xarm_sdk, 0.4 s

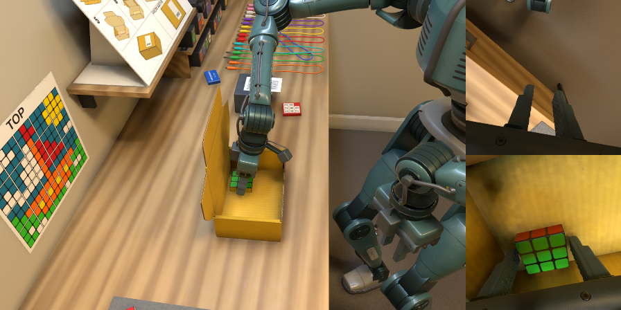R 494 -166 800, 19 -10 -98, 47 88 0, 67. L 336 203 921, -1 0 -100, -1 100 0, 26. Base. Camera 709 490 1553, -20 -69 -69, -94 34 -6
right.set_servo_cartesian([493.8, -166.4, 800.2, 179.9, 12.1, 151.9])
right.set_gripper_position(518)
left.set_servo_cartesian([336.0, 202.8, 921.3, -179.7, -0.5, -179.7])
left.set_gripper_position(201)
base.move(0.0, 0.0, 0.0)

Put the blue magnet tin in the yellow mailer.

right.set_servo_cartesian([489.9, -164.0, 822.5, 179.8, 12.1, 151.9])
right.set_gripper_position(517)
left.set_servo_cartesian([336.0, 202.9, 921.4, -179.7, -0.5, -179.7])
